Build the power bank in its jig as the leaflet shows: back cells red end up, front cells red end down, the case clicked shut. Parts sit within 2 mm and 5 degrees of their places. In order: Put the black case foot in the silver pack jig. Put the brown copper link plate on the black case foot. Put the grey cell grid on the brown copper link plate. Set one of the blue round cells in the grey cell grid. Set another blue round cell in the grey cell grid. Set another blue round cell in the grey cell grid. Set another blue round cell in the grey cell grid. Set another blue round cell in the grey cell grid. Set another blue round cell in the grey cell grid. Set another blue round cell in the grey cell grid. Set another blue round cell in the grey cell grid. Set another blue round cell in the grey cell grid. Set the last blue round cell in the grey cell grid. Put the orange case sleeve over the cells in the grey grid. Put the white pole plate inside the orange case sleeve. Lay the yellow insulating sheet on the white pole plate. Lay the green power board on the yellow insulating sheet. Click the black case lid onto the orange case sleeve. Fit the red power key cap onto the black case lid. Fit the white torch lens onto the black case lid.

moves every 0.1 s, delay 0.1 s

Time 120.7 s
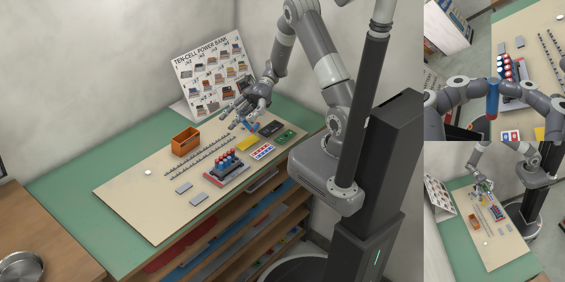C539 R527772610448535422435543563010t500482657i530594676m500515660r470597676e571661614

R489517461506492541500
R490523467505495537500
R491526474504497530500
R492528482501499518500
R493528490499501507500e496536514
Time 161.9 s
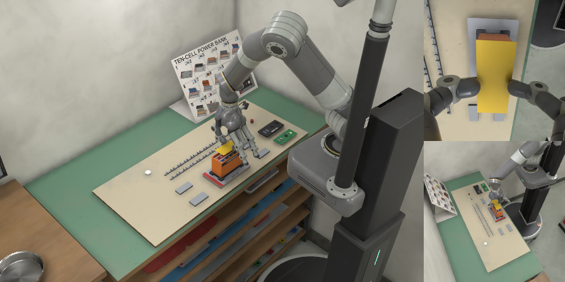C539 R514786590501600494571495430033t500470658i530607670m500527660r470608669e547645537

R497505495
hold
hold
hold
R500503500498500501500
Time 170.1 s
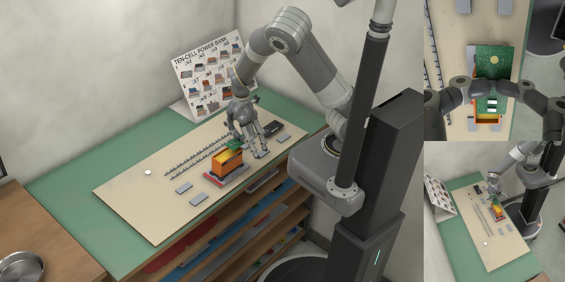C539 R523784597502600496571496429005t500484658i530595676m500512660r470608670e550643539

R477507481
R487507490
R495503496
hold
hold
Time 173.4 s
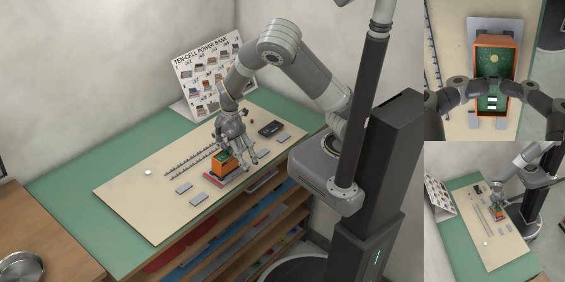C539 R514792590500600499571499429013t500481657i530607670m500517660r470614666e543648533

R507484509t500496500i500505497m500505500r500503497
R518487524t500487500i500511493m500513500r500506495
R529494538t500482502i500513491m500517502r500505496
R534501546i500511492
R536504547i500507494r500505496
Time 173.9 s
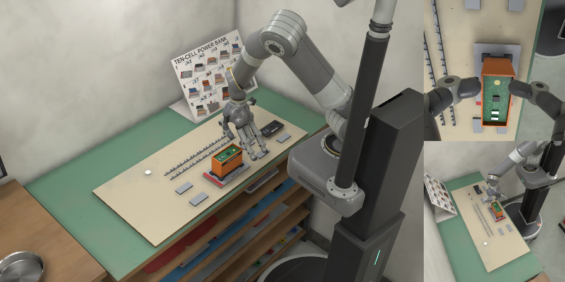C539 R523787603500600499571500429039t500468658i530619662m500531661r470616664e547645539

R536506546m500503500r500505496
R536507547501499499500i500503497r500505496
R536509547r500505495
R535511546501500500500i500504496
R535513546
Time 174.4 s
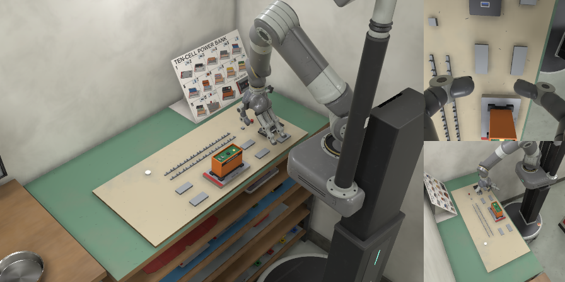C539 R543791629500600499572499430050t500462659i530622660m500535662r470623659e544648561

R534515546
R533518543e505517547
R530521538
R521521527
R511519515
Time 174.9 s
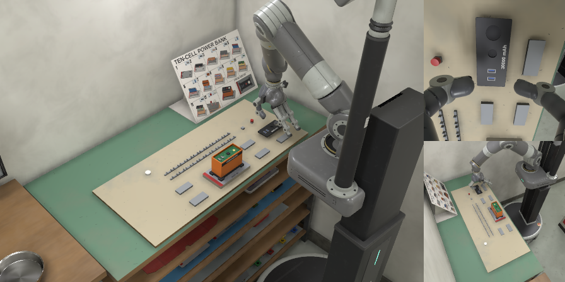C539 R560802652500600499571499430050t500462660i530622660m500535662r470624657e545657587

R504511505
hold
hold
hold
R499506500
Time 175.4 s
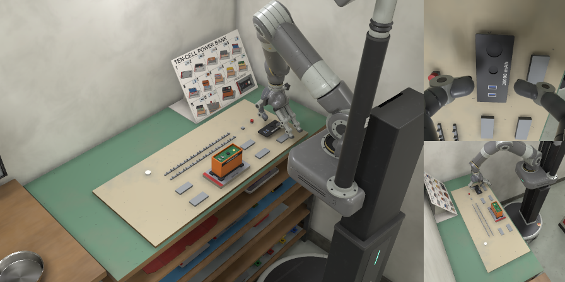C539 R562806654500600500571500430050t500462660i530622660m500535662r470624657e546661593

R499512501
R500515501
R500513500
R500509499
R500506499t500504498i500503497m500496498
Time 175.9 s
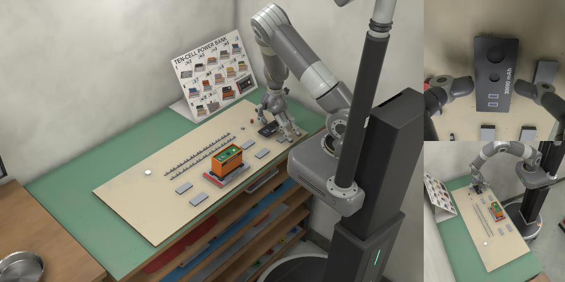C539 R561812655500600500571500430050t500462660i530622660m500535662r470624657e544665596

R500503500t500507499m500493499
Rt500502499i500502498m500497499r500499502
Rt500502498i500500499m500496498r500496504
Rt500502498i500499501m500495497r500494505
R500499500m500496498r500493506
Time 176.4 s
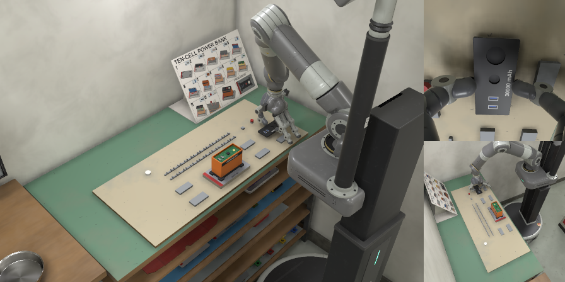C539 R561813654500600500571500430044t500465658i530619662m500532660r470622659e544665597

R500496500t500503499i500501499r500494505
R499486498t500504499i500499501m500495498r500493505
R496475495t500506499i500497502m500492498
R487466483i500496503m500491497r500496503
R477462471t500507498i500496503m500490497r500494504
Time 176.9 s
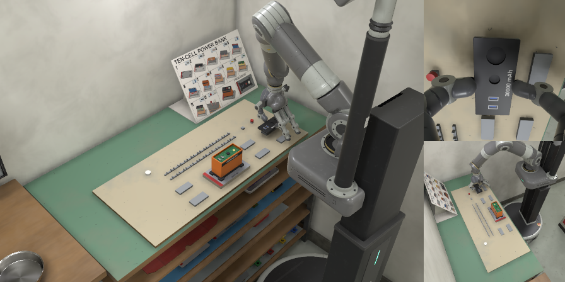C539 R560805653500600500571500430044t500465658i530616664m500532660r470612667e545661593

R470466461t500507497i500494504m500489496r500494504
R466473455
R464479453t500508497i500495504m500487496r500496502
R463483452t500509497i500494504m500486495r500496502
R463486451i500495503r500495503
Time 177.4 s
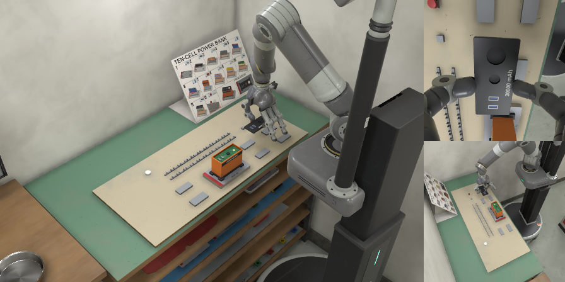C539 R543789630500600501571501430044t500465658i530610669m500532660r470605671e546648566

R462489451t500510496i500499500m500485494r500494503
R462492450r500494503
R461494450
R463497452i500506496r500496502
R466500456
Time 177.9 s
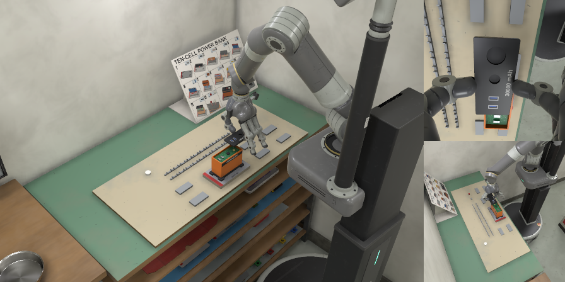C539 R522784602500600500571500430044t500466659i530602674m500532660r470598675e548643541

R474505466
R483508477
R492505490
R498502497
R500500500
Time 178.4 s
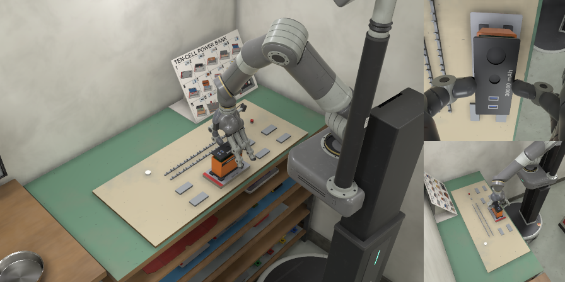C539 R512786589501600500571500430044t500466659i530603674m500532660r470596676e547646529

hold
hold
hold
R501504501499501500500t500514494i500506496m500478490
R501507502499501499500t500516493m500475488
R501507502t500517493i500505497m500474488
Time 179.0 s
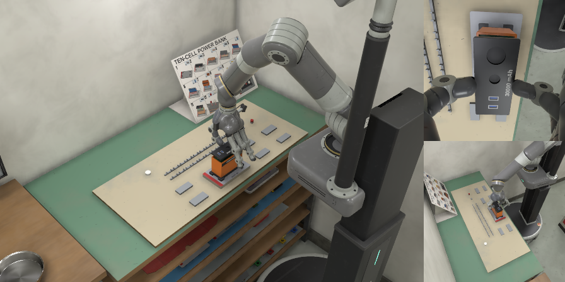C539 R512787589500600499571499429044t500466659i530603673m500532660r470596676e546646530

R500506500r500499500
R501505500
R500504501
R500503500
R500503500
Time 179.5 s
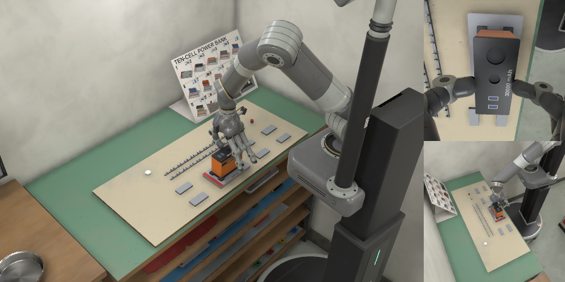C539 R512790589501600499571498429044t500466659i530608671m500532660r470595676e544648531

hold
R500503500
hold
hold
R500504500
R500506500
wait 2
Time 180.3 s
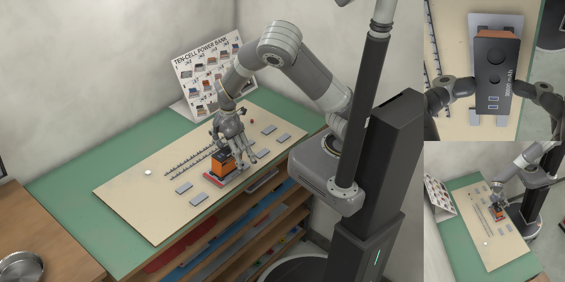C539 R512791589501600499571499429044t500466659i530608671m500533660r470595676e543649531

hold
R500506500
R500507500
R500508500
R500509500
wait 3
R500503500
